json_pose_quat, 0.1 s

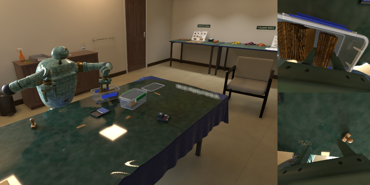R 443 -330 193, 1 -1 -100, 18 -98 1, 84. L 518 203 93, -5 -11 -99, -40 -91 13, 48. Base. Camera 1783 -1126 800, -50 78 -38, 84 54 -1
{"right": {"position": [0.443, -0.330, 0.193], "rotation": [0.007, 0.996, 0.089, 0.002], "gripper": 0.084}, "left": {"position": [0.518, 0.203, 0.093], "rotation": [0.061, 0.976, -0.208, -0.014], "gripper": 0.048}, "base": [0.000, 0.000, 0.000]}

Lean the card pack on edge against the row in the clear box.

{"left": {"position": [0.520, 0.208, 0.072], "rotation": [0.061, 0.976, -0.208, -0.012], "gripper": 0.043}}
